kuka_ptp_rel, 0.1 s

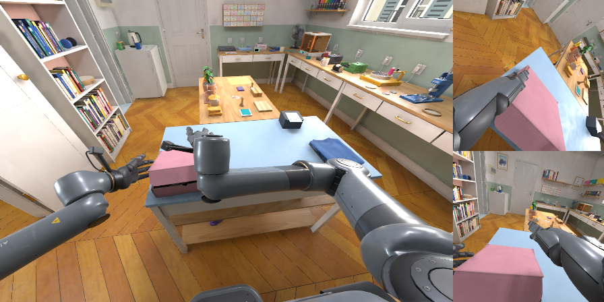R joints 56 40 -62 131 17 -93 112, 513 45 225, 28 40 -87, 94 -29 18, 17, tips 58 103 74, 31 120 117, 6 153 101, -22 144 98. L joints 1 80 -23 134 44 -29 142, 534 178 164, 34 -91 -26, -67 -42 61, 22, tips 58 -103 74, 32 -129 104, 6 -153 102, -22 -144 97. Torso joints 580. Base. Head -9 43. Camera 132 -12 580, 72 -11 -68, -15 -99 0

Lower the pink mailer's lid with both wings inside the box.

R: PTP_REL {A1 1.57, A2 -0.92, A3 -1.52, A4 -0.92, A5 -0.23, A6 -0.77, A7 -1.80}
L: GRIP(21.8)
